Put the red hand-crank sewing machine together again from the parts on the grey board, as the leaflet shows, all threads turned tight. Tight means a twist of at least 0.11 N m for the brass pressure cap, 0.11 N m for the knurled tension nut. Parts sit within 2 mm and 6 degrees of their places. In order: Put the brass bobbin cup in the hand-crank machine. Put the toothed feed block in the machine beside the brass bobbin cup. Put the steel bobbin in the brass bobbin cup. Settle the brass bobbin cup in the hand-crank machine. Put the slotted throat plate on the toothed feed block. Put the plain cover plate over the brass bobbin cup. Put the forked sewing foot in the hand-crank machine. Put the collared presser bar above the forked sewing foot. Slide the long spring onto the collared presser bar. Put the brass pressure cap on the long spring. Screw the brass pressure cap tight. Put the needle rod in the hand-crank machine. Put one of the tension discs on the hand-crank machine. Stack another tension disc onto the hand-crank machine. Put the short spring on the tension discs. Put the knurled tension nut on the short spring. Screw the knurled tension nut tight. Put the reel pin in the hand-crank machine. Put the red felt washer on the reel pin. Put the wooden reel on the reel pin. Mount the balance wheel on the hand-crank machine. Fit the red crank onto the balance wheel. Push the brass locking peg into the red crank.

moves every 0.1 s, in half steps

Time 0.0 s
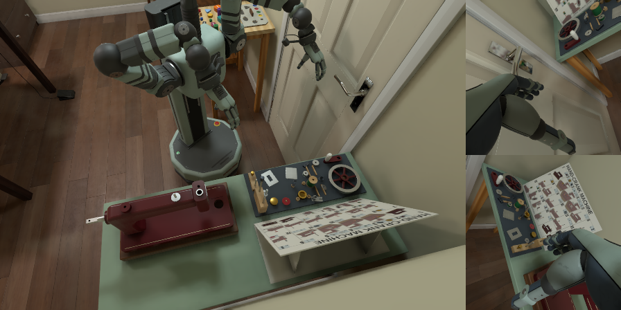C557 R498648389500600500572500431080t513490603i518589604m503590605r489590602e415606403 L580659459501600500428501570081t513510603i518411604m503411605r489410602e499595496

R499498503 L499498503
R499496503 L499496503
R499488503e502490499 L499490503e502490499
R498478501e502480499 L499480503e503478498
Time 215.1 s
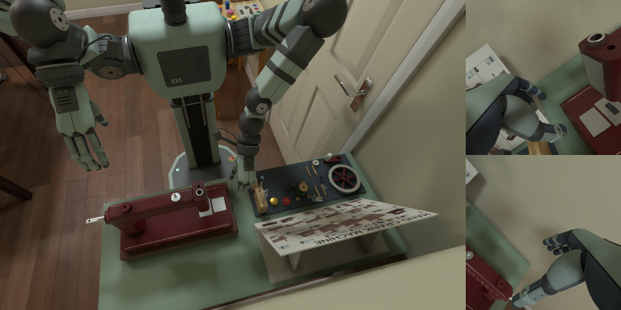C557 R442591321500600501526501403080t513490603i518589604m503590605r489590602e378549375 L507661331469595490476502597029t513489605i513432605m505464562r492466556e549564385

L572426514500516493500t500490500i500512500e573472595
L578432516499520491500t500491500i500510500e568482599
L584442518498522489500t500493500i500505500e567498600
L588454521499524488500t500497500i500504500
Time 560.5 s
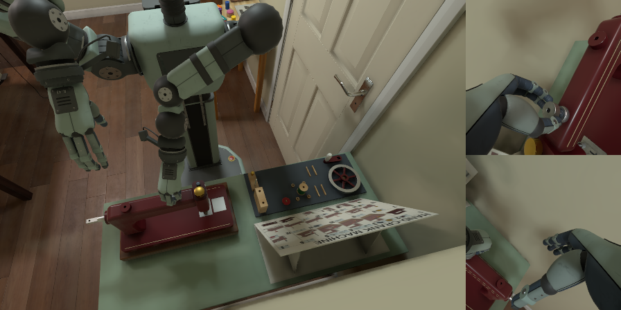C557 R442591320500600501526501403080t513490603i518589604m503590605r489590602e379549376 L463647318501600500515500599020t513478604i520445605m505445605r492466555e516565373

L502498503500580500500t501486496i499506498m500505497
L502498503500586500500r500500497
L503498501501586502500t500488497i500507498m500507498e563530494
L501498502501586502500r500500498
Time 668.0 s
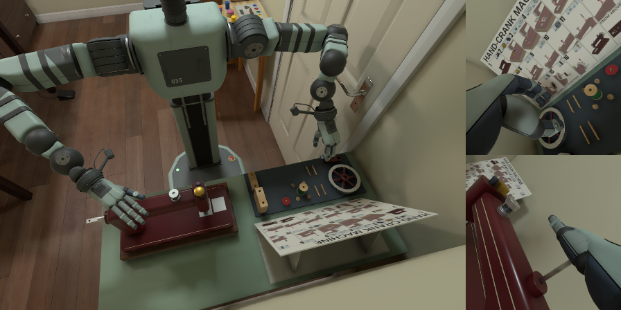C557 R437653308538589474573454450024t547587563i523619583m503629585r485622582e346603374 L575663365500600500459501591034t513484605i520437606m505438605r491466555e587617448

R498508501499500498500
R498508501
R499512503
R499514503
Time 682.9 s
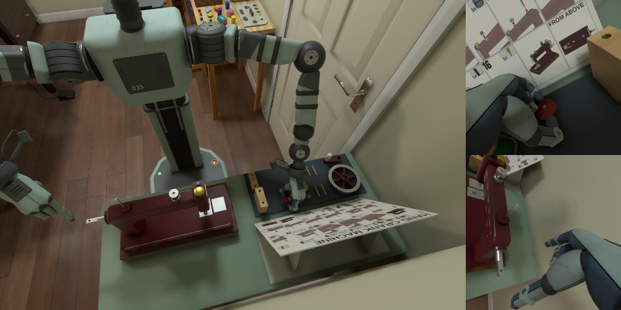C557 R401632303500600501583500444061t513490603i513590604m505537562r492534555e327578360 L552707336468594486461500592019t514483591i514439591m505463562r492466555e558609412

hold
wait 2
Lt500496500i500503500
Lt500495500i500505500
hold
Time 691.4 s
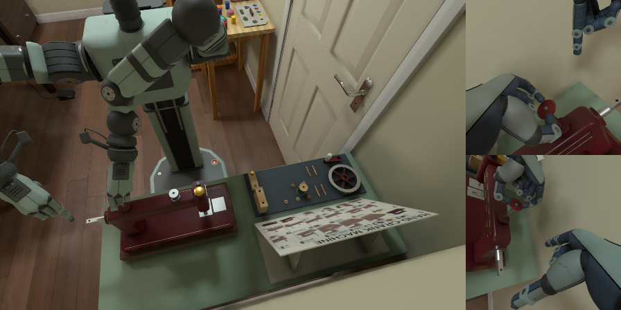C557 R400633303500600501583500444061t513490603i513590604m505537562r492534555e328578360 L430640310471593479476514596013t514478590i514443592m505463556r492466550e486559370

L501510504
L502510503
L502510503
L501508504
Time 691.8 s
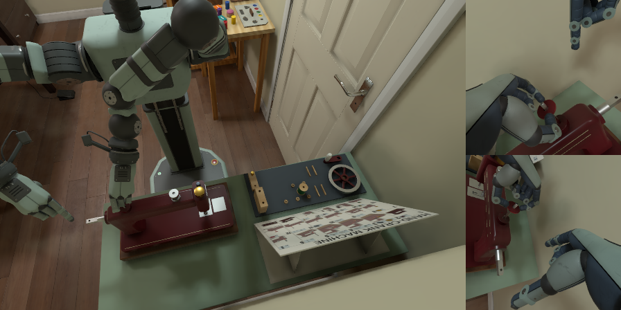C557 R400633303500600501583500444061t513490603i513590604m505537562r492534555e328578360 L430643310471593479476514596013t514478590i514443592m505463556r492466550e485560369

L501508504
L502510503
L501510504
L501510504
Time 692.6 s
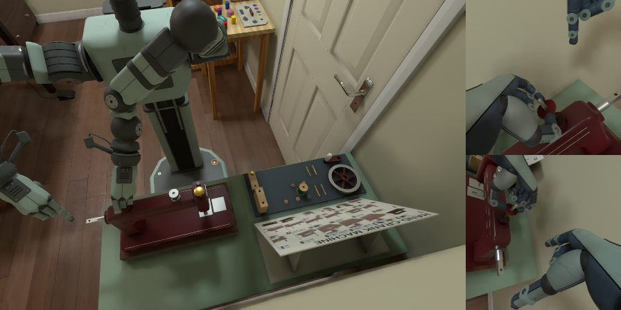C557 R400633303500600501583500444061t513490603i513590604m505537562r492534555e328578360 L430645310471593479476514596013t514478590i514443592m505463556r492466550e485561368

hold
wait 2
L501500504
L501504504
L501508504
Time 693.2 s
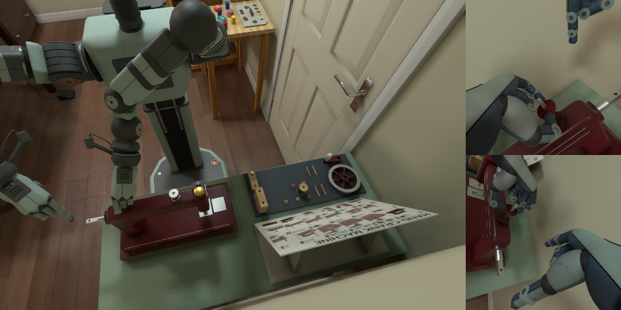C557 R400633303500600501583500444061t513490603i513590604m505537562r492534555e328578360 L430646310471593479476514596013t514478590i514443592m505463556r492466550e484562368

L499510503499500503500
L499510503
L502508503
L501508504
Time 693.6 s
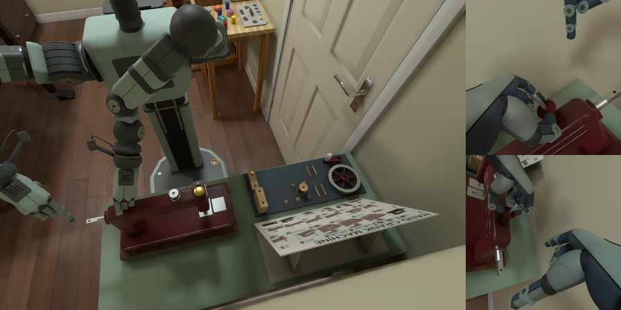C557 R400633303500600501583500444061t513490603i513590604m505537562r492534555e328578360 L430648310469593479476514596013t514478590i514443592m505463556r492466550e484563367

L501510504
L501510504
L501508504
L501508504
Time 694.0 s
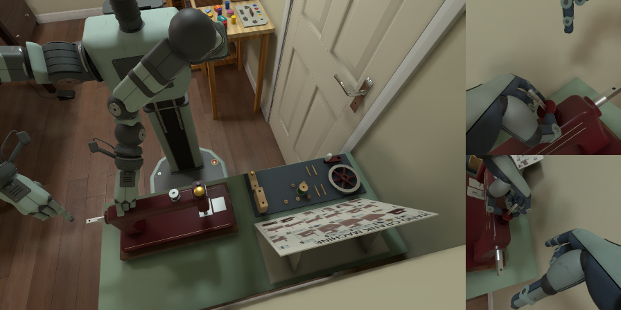C557 R400633303500600501583500444061t513490603i513590604m505537562r492534555e328578360 L430650310470593479476514596013t514478590i514443592m505463556r492466550e484564366

L501508504
L501510504
L501510504
L501508504
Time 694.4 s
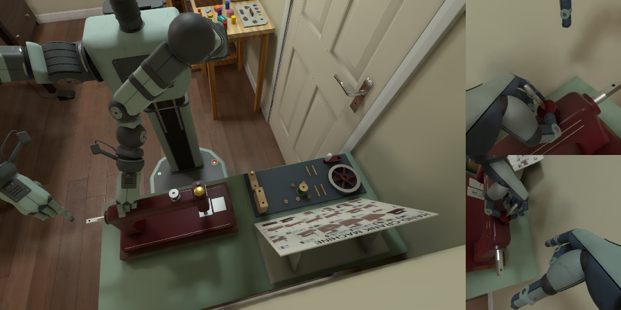C557 R400633303500600501583500444061t513490603i513590604m505537562r492534555e327578360 L430652310470593479476514596013t514478590i514442592m505463556r492466550e483566365

hold
hold
hold
Lt500499500i500503498r500499500
Lt500499500i500501500r500499500
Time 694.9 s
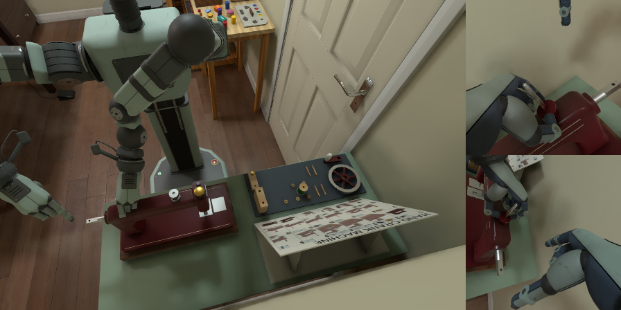C557 R400633303500600501583500444061t513490603i513590604m505537562r492534555e327578360 L430653310470593479476514596013t514478590i514442592m505463556r492466550e483566365

Lt500501500i500499500r500501500
Lr500501500
Lt500502500i500499500
Lt500502500i500499500
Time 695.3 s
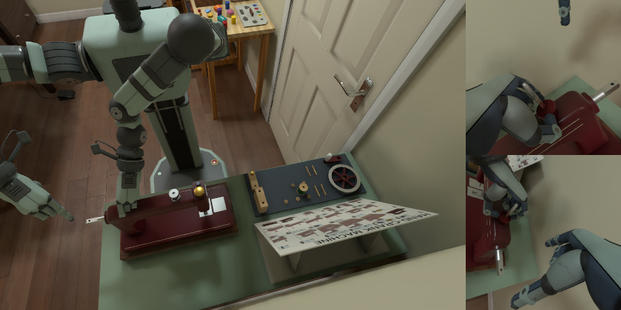C557 R400633303500600501583500444061t513490603i513590604m505537562r492534555e328578360 L430653310470593479476514596014t514479590i514441592m505463556r492466550e483566365

Lt499505500i499496500
Lt499506500i499494499m500500503r500500502
Lm500500505r500500504
Lt500503501m500500505r500500504
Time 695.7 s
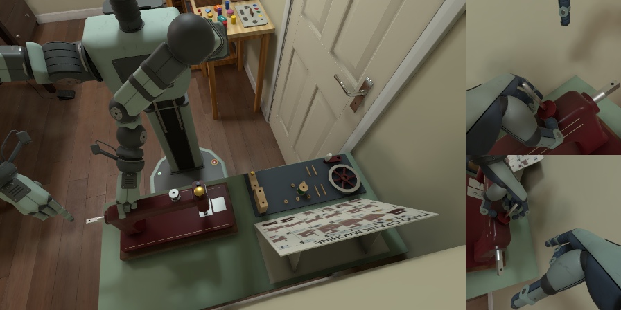C557 R400633303500600501583500444061t513490603i513590604m505537562r492534555e328578360 L430653310470593479476514596023t513485590i513436592m505463558r492466552e483566365

Lm500500504r500500503
Lr500500502
L502496503
L506486506
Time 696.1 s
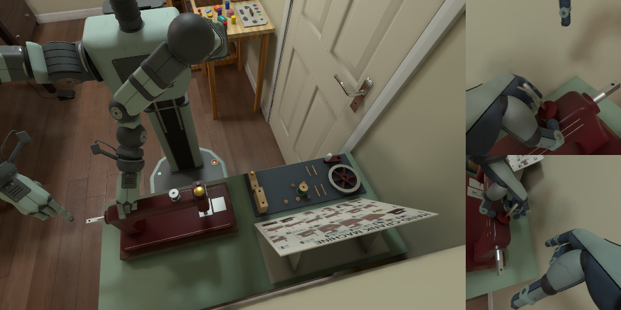C557 R400633303500600501583500444061t513490603i513590604m505537562r492534555e328578360 L430652310470593479476514596024t513486591i513435591m505463562r492466555e483566365

L508478509
L511472509
L510472508
hold
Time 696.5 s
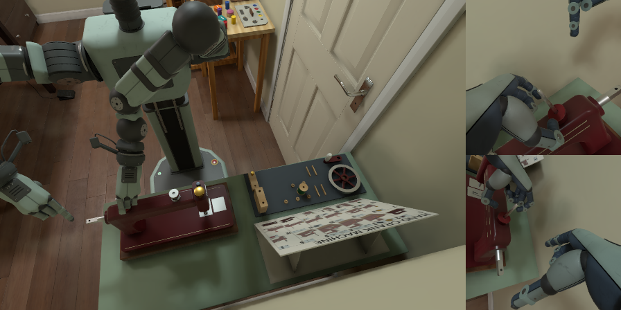C557 R400633303500600501583500444061t513490603i513590604m505537562r492534555e328578360 L432647311469593479476514596024t513486591i513435591m505463562r492466555e486562368

L502496503
hold
hold
Li500500501m500500501
Lt500503505i500496507m500500507
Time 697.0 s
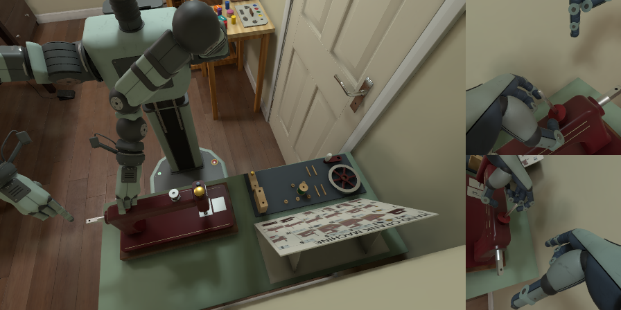C557 R400633303500600501583500444061t513490603i513590604m505537562r492534555e328578360 L432647311470593479476514596024t513486591i513435592m505463562r492466555e486562368

Lt501510511i502487512m499493524
Lt502519513i505480512m499471539
Lt500520508i504482506m500452535
Li505492501m501459520
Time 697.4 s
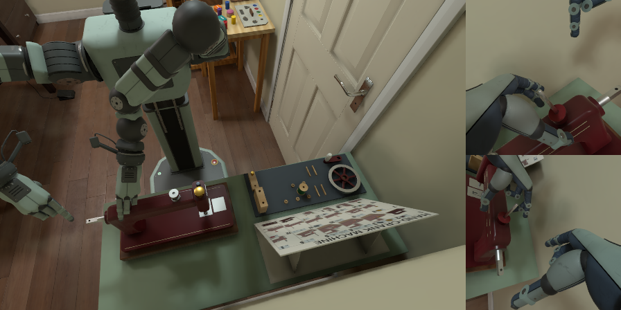C557 R400633303500600501583500444061t513490603i513590604m505537562r492534555e328578360 L432647311470593479476514596071t514506604i517413605m504431604r492466555e486562368

Lt498507499i503497499m501473504
Lt499503499m501487500
hold
hold
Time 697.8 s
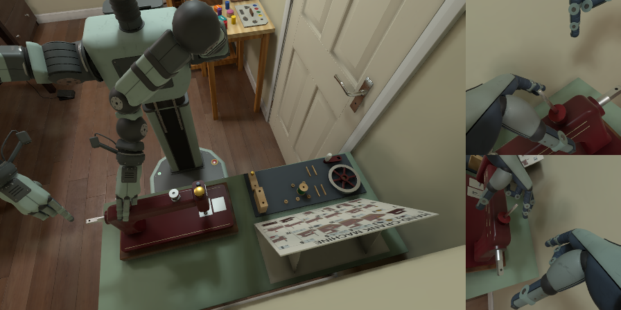C557 R400633303500600501583500444061t513490603i513590604m505537562r492534555e328578360 L432647311470593479476514596081t513510603i519415605m505411606r492466555e486562368

hold
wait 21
L523492509t500497501i501499500
L546486515t500491502i501502500m500504500
L565482519t500488501i500505500m500507500
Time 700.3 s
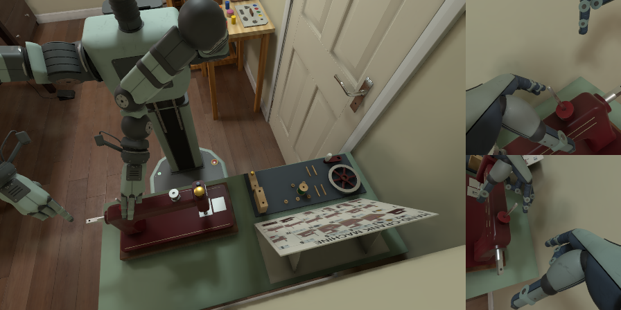C557 R400633303500600501583500444061t513490603i513590604m505537562r492534555e328578360 L436646313470593479476514596081t513508604i520415606m505411606r492466555e490560370

L579480522t500487501i500509500m500510500
L590478527t500489500i500510500m500511500
L597480529t500491500i500510500m500511500e603496542
L599484530t500496500i500509500m500511500
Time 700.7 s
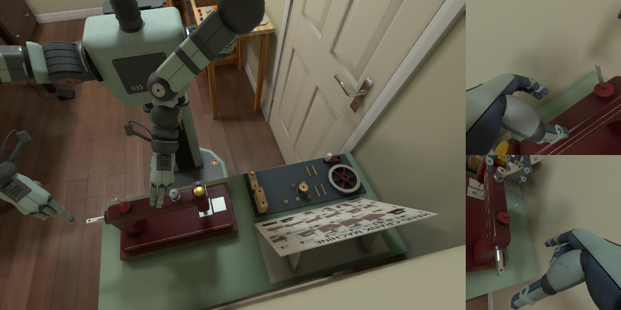C557 R400633303500600501583500444061t513490603i513590604m505537562r492534555e328578360 L456641318469593479476514596055t513493605i520426606m505424606r492466555e510557378

L599490530t500496500i500503500m500505500
L599498530502502499500i500503500m500504500
L599508530t500496500i500500499m500501500
L598522531504504499500t500501500m500502500
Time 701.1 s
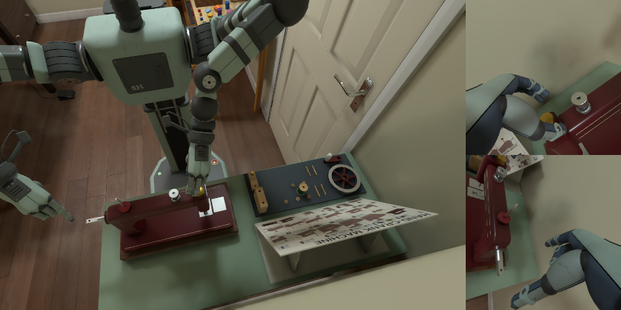C557 R400633303500600501583500444061t513490603i513590604m505537562r492534555e327578360 L478641324470593480477513596046t513489605i520431606m505431606r492466555e533562392

L595532531504504499500t500499500i500501500m500502500
L592540530503504498500t500501500m500501500
L589546529505506497500e569580574
L589548529505506497500
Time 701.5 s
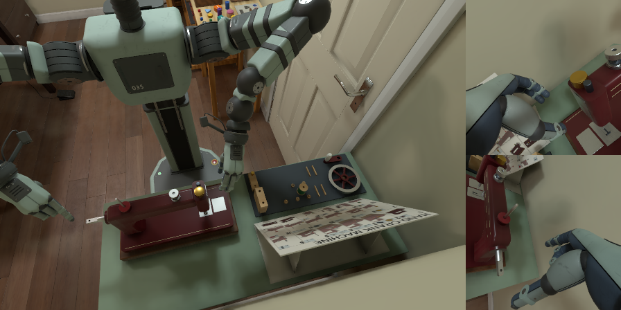C557 R401633303500600501583500444061t513490603i513590604m505537562r492534555e327578360 L499650331470594484481510598045t513490605i520432606m505432606r492466555e551578409

L587548529505504497500
L585550527504506495500
L584550526504506495500
L584552526505506497500
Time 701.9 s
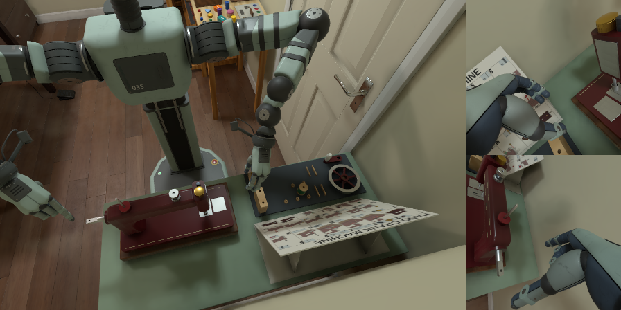C557 R401632303500600501583500444061t513490603i513590604m505537562r492534555e327578360 L518662337471595489485507599045t513490605i520432606m505432606r492466555e559594426

L586554524505506497500
L586552524505504497500
L588552523505504497500
L587554522505506497500
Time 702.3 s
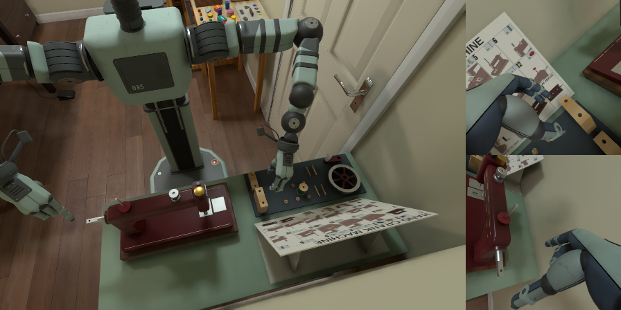C557 R401632303500600501583500444061t513490603i513590604m505537562r492534555e327578360 L537674342473596494489503599045t513490605i520432606m505432606r492466555e559605435

L585554520
L584552518503504498500
L580550516503504498500
L574546513
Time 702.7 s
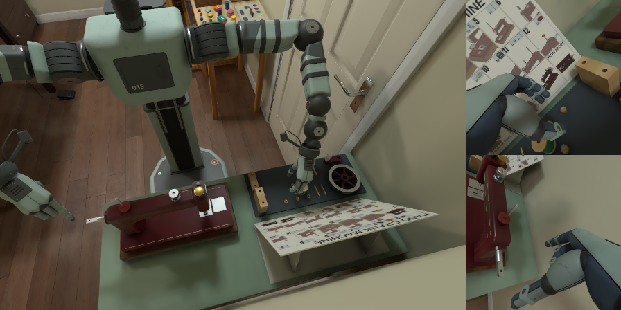C557 R401632303500600501583500444061t513490603i513590604m505537562r492534555e328578360 L556686346474596497493501600045t513490605i520432606m505432606r492466555e559604432

L561538512502500499500
L547528509
L533520507499500498500
L517510503
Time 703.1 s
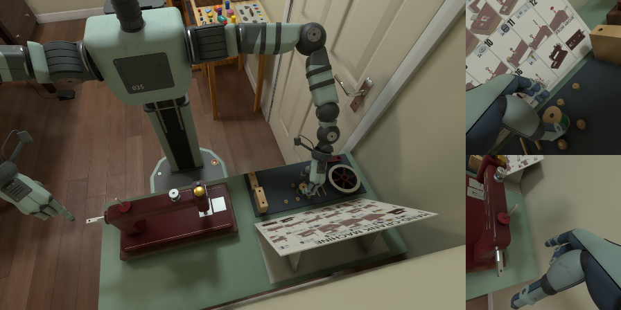C557 R401633303500600501583500444061t513490603i513590604m505537562r492534555e327578360 L568693348474597498493500600045t513490605i520432606m505432606r492466555e560603426

hold
hold
hold
hold
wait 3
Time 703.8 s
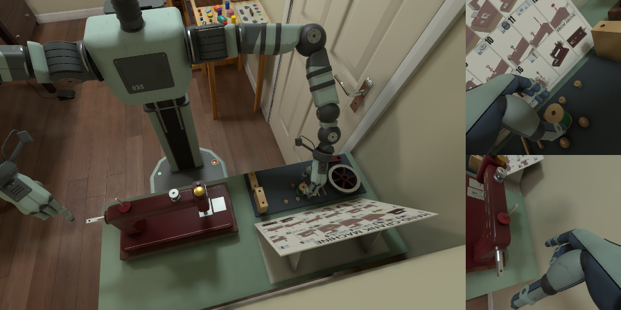C557 R401632303500600501583500444061t513490603i513590604m505537562r492534555e327578360 L568694348475597498493501600045t513490605i520432606m505432606r492466555e560604425

L497506499
L499518498502502499500
L500524500
L498522501
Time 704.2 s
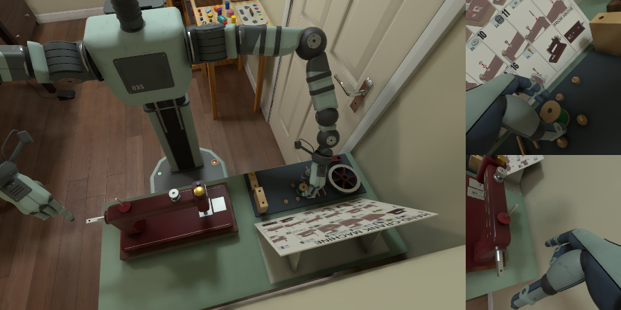C557 R401633303500600501583500444061t513490603i513590604m505537562r492534555e328578360 L569698347475597499494500600045t513490605i520432606m505432606r492466555e560604422

L499518503
L497514502
hold
hold
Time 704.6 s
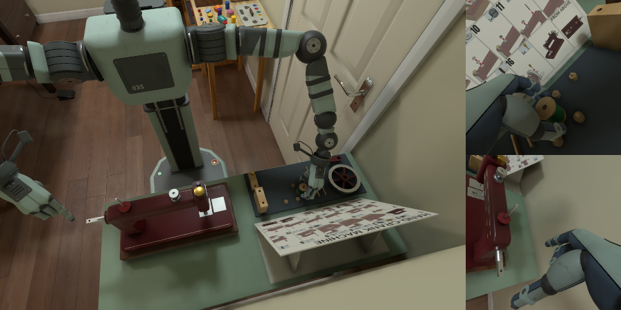C557 R401632303500600501583500444061t513490603i513590604m505537562r492534555e327578360 L568700347475597499494500600045t513490605i520432606m505432606r492466555e559605420

hold
L499498503t500497500i500504500m500504500
Lt500496500i500505500m500506500
Lt500496500i500505500
Lt500495500i500506500m500506500
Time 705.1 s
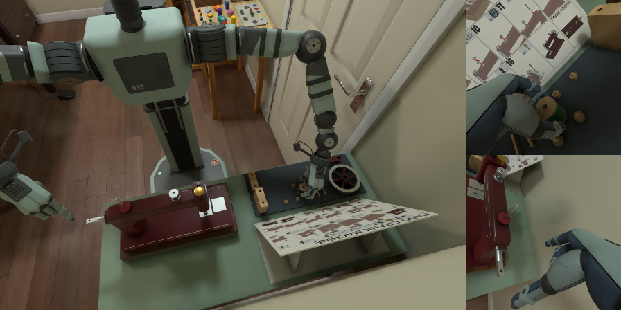C557 R401632303500600501583500444061t513490603i513590604m505537562r492534555e327578360 L568700347475597499494500600037t513487605i520437606m505437606r492466555e559605420

Lt499495500i500506500m500506500
Lt499495500i500506500m500506500
Lt500495500i500506500m500506500
Lt500494500i500506500m500506500
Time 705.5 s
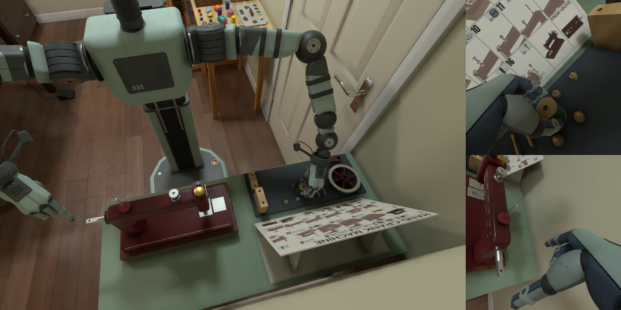C557 R401632303500600501583500444061t513490603i513590604m505537562r492534555e327578360 L568700347475597499494500600027t512482605i520443606m505443606r492466555e559605420

Lt500498499i500502499m500502499
Lt500493498i500503499m500503498
Lt501488497i499504498m500505497r500500498
Lt501486497i499506499m500506498
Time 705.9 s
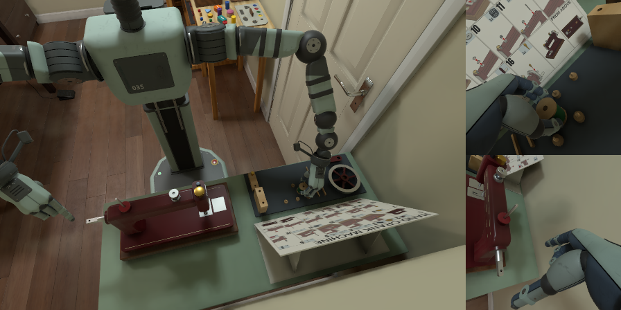C557 R401632303500600501583500444061t513490603i513590604m505537562r492534555e327578360 L568700347475597499494500600025t512482604i520445605m505444605r492466555e559605420

Lr500500497
hold
Li499506498r500500498
Lr500500498
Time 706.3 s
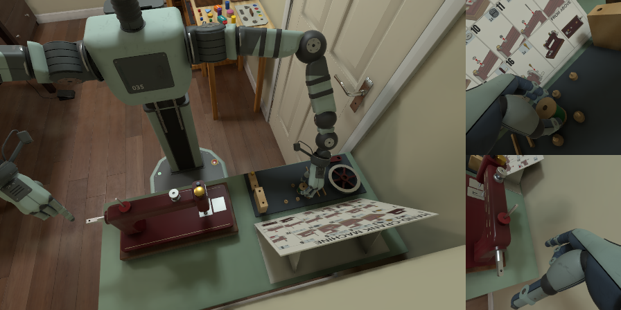C557 R401632303500600501583500444061t513490603i513590604m505537562r492534555e327578360 L568701347475597499494500600024t512481604i520445606m506444606r492466552e559605420

hold
L498492501r500500498
L496482501
L486472500r500499498
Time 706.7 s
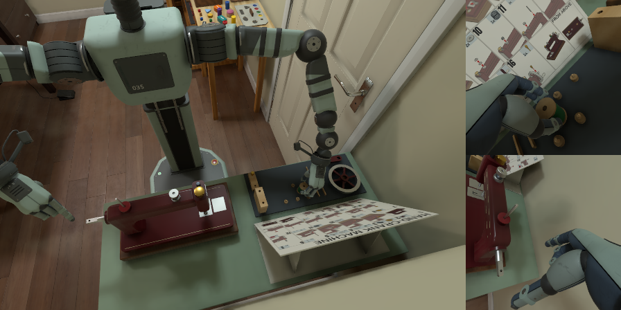C557 R401632303500600501583500444061t513490603i513590604m505537562r492534555e327578360 L568699347475597499494500600024t512481604i520445605m506444606r492466550e559605421

L473464496
L461456492
L447446489r500499498e501494533
L436440487
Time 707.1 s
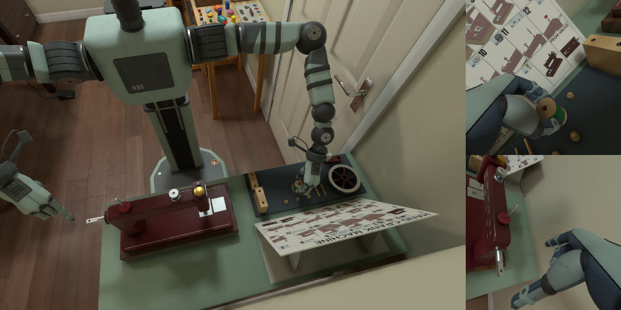C557 R401632303500600501583500444061t513490603i513590604m505537562r492534555e327578360 L560690345475597498494500600024t512481604i520445605m506444606r492465548e560603427

L428432486
L422430484
L420432484
L421436483
